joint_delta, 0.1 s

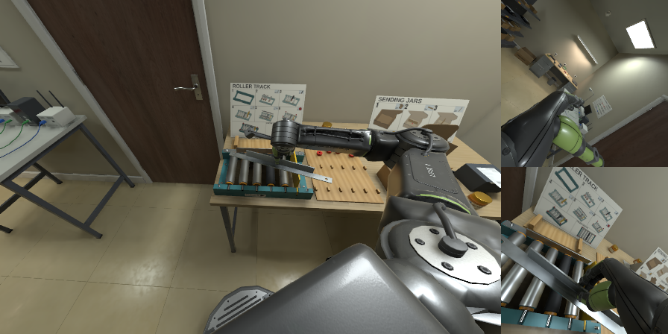R joints 71 64 -77 120 43 -95 96, 463 -330 170, 0 -1 -100, 73 -68 1, 0, tips 15 39 124, 24 54 125, 6 53 126, -10 42 56, -22 41 51. L joints -7 104 59 143 47 -97 165, 382 342 622, 99 -15 3, -15 -99 -2, 96, tips 15 12 123, 21 -106 124, 4 -106 125, -13 -107 122, -28 -104 102. Torso joints 458. Base. Head -26 47. Camera 93 -34 626, 61 -30 -73, -43 -90 0

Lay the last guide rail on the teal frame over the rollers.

R493491496515490508492500t501515494i499494498m500492496r500500500l501499500 Lt500500500i500500500m500500500r500500500l500500500
